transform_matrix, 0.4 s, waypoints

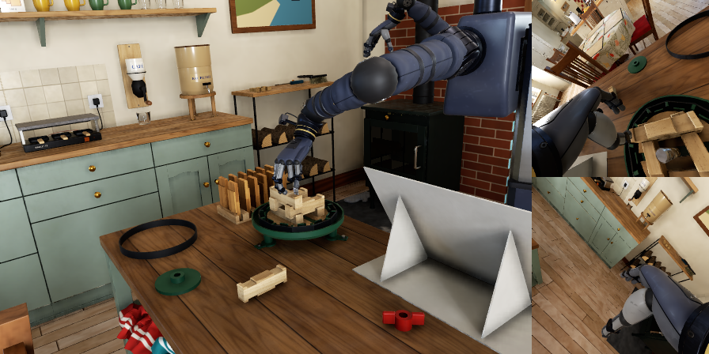R 530 -302 489, 0 0 -100, 100 0 0, 96, tips 15 -12 123, 21 106 124, 4 106 125, -13 107 122, -28 104 102. L 383 513 182, -2 2 -100, -5 -100 -2, 41, tips 15 -19 124, 24 -75 126, 7 -76 126, -10 -41 65, -21 -39 59. Base. Camera -306 1356 560, 64 -70 -30, -75 -66 -7
right matrix: -0.001 1.000 0.000 0.530 1.000 0.001 0.000 -0.302 0.000 0.000 -1.000 0.489; gripper: 0.096; thumb: 0.015 -0.012 0.123; index: 0.021 0.106 0.124; middle: 0.004 0.106 0.125; ring: -0.013 0.107 0.122; little: -0.028 0.104 0.102
left matrix: 0.998 -0.054 -0.022 0.383 -0.053 -0.998 0.020 0.513 -0.023 -0.019 -1.000 0.182; gripper: 0.041; thumb: 0.015 -0.019 0.124; index: 0.024 -0.075 0.126; middle: 0.007 -0.076 0.126; ring: -0.010 -0.041 0.065; little: -0.021 -0.039 0.059
base: 0.000 0.000 0.000

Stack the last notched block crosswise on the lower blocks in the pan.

left matrix: 0.969 0.247 -0.025 0.365 0.247 -0.969 0.011 0.553 -0.021 -0.017 -1.000 0.182; index: 0.023 -0.074 0.126; ring: -0.010 -0.040 0.066; little: -0.021 -0.039 0.060
